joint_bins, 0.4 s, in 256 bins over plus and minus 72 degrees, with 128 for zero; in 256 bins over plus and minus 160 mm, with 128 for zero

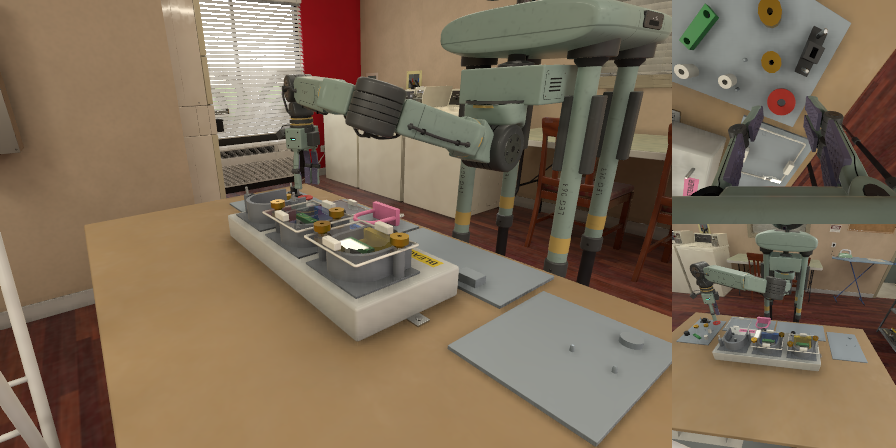R joints 0 107 81 103 72 94 -36, 506 -390 60, 0 0 -100, -94 -35 1, 53. Torso joints 588. Base. Camera 1073 500 309, -56 -75 -34, -79 61 -3

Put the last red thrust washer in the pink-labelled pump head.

128 126 131 129 130 126 128 112 128 128 128 128
